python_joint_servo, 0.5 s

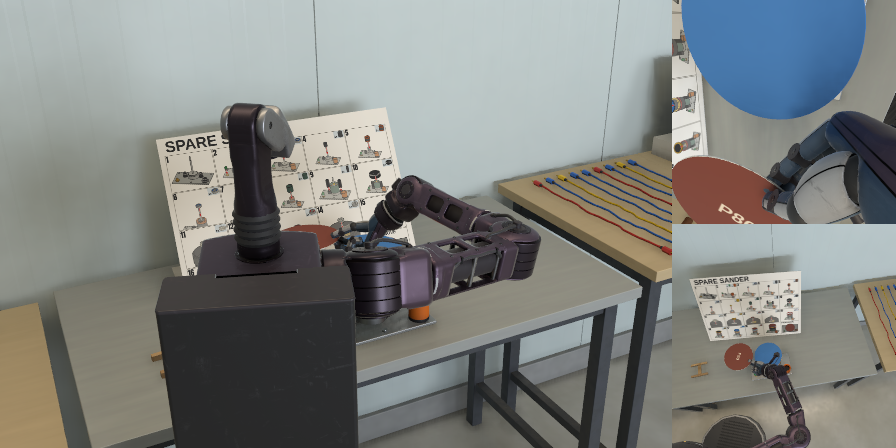R joints 71 62 -69 99 115 -59 133, 521 -142 245, 28 96 -9, -3 -9 -100, 0, tips 13 33 104, 19 43 105, 6 42 104, -8 35 47, -18 35 42. Torso joints 696. Base. Camera -949 -51 952, 91 -6 -42, -8 -100 -4
arm.servo_j([1.235, 1.082, -1.206, 1.727, 1.999, -1.034, 2.328])
arm.gripper.move(0.000)
arm.move_thumb(0.013, 0.033, 0.104)
arm.move_index(0.019, 0.043, 0.105)
arm.move_middle(0.006, 0.042, 0.104)
arm.move_ring(-0.008, 0.035, 0.047)
arm.move_little(-0.018, 0.035, 0.042)
torso.move(0.696)
base.move(0.000, 0.000, 0.000)

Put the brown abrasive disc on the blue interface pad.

arm.servo_j([1.176, 1.240, -1.157, 1.525, 2.100, -1.078, 2.150])
arm.move_thumb(0.015, 0.047, 0.099)
arm.move_index(0.018, 0.036, 0.103)
arm.move_middle(0.004, 0.036, 0.101)
